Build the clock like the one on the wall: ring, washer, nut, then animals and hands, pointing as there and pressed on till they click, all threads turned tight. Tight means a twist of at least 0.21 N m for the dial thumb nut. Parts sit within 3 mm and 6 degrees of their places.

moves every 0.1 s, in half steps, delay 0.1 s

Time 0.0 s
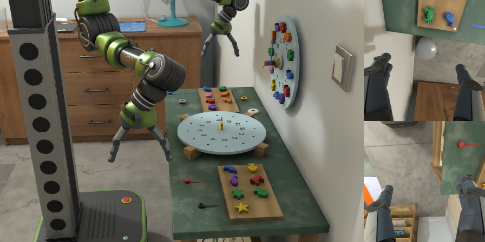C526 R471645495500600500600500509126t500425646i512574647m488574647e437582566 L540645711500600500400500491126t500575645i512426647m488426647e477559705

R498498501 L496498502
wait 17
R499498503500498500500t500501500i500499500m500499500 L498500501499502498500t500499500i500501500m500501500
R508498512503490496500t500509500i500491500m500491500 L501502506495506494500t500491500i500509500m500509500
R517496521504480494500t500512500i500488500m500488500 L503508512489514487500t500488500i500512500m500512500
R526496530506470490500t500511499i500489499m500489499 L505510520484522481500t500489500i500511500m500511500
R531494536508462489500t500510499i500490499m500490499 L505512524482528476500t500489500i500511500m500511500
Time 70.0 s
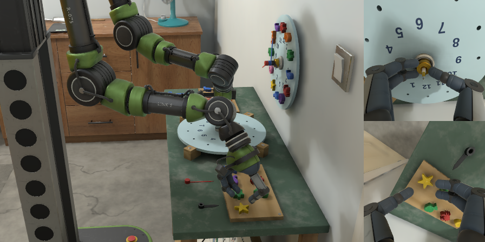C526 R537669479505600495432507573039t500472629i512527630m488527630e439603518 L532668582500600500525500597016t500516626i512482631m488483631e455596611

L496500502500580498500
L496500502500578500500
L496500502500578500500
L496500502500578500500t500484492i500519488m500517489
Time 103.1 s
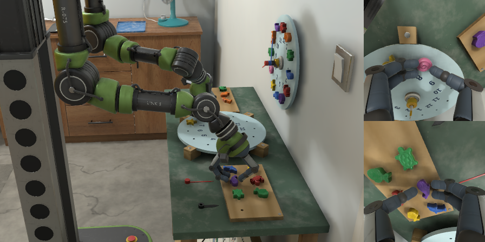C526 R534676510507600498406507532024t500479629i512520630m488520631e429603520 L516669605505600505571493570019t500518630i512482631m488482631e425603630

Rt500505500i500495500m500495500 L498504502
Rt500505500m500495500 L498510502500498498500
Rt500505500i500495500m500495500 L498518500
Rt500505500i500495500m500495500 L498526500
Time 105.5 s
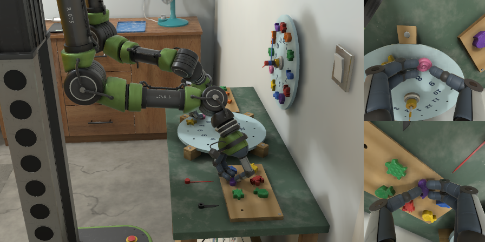C526 R534676510505600495431507572009t500486629i512512630m488513630e434603520 L516670605505600505571493571019t500518629i512482631m488482631e425603630

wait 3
Rt500505498i500497499m500496499 L496496502t500495497i500504498m500503498
Rt500500501i500499500m500499500 L496498502t500499500i500501500m500501500
Rt500498500i500502500m500502500 Lt500502500i500498500m500498500
R498496500t500497500i500503500m500503500 L498496502t500503500i500497500m500497500
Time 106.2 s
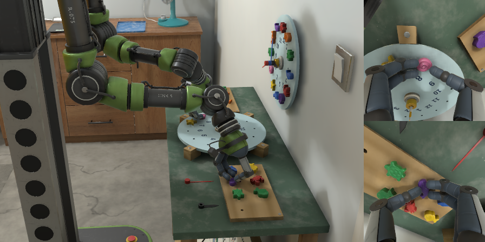C526 R534675510505600494434507575009t500486630i512512631m488513631e436603520 L516670605505600505571493570019t500518629i512482631m488482631e425603630

R498482500t500495500i500505500m500505500 L500484504t500505500i500495500m500495500
R498466500500496500500t500494500i500507500m500506500 L503470510500502500500t500508500i500492500m500492500
R498460500500488500500t500495500 L512464533500504500500t500507500
R496464500500480500500 L522468560500506500500i500496499m500496499
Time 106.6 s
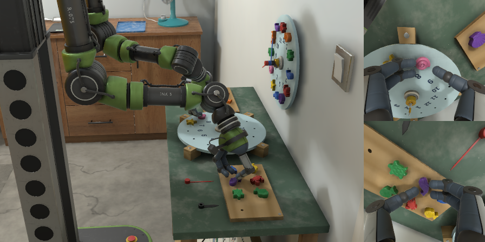C526 R534672510505600495433507574020t500481630i512518630m488518631e435603520 L516667606505600505571493570032t500525629i512475631m488476631e424603630

R496474500500474500500 L536476589500508500500
R498484500500474498500 L543482607500510500500
R500494500500480498500 L549488617500512500500
R498502500500488500500 L550492622500514500500
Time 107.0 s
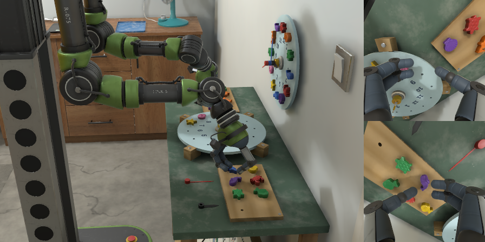C526 R534668510506600495423507563025t500479630i512520631m488520631e431603520 L524663624505600504575494566038t500528629i512473630m488473630e424603630

R498502500500494500500 L550496623502514498500
R498502500 L550500623502514498500
L548504621502512498500
L548506619500512498500
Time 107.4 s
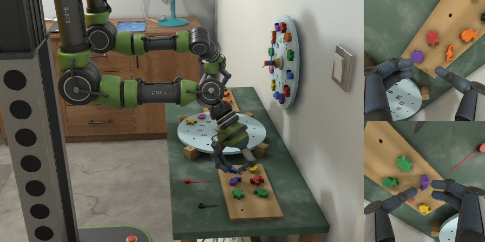C526 R534669510506600495421507561025t500479630i512520631m488520631e431603520 L532662643505600504580494560038t500528629i512473630m488473630e428603630

L543510611500510498500
L538512599502510498500
L531516582502508498500
L526518564502508500500
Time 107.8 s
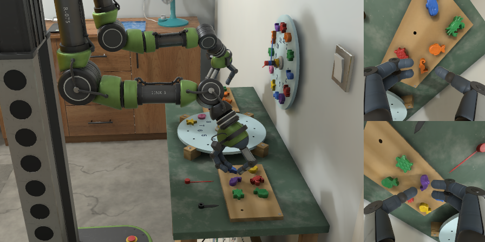C526 R534669510506600495421507561025t500479630i512520631m488520631e431603520 L540664661506600503583493555038t500528630i512473630m488473630e436603632

L515520543
L508520525
L503514510
L500508504
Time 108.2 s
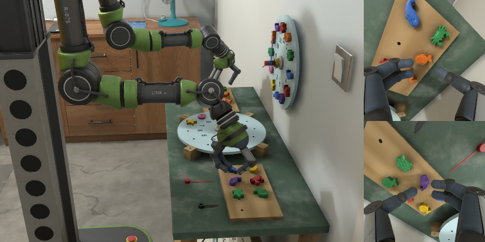C526 R534669510506600495421507561025t500479630i512520631m488520631e431603520 L543668669505600503585494552038t500528630i512473630m488473630e442602635

hold
hold
hold
R500510498t500502499i500499500m500499500 L498510498500502500500
R500522496t500505498i500497499m500497499 L498522498
